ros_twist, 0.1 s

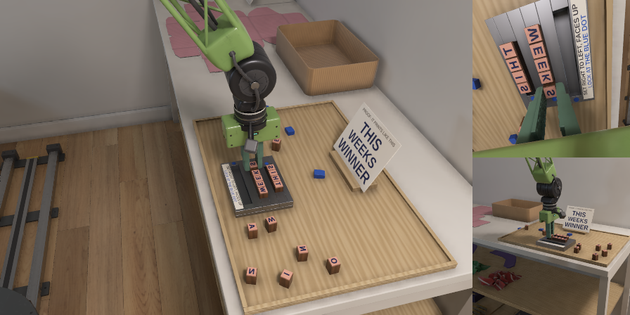R 875 10 37, 5 0 -100, -100 -6 -5, 17. Camera 725 -653 651, 13 75 -65, 98 -17 -1

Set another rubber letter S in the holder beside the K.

twist: {linear: {x: 0.006, y: -0.009, z: -0.019}, angular: {x: -0.02, y: 0.14, z: 0.00}}
gripper: {position: 0.011}
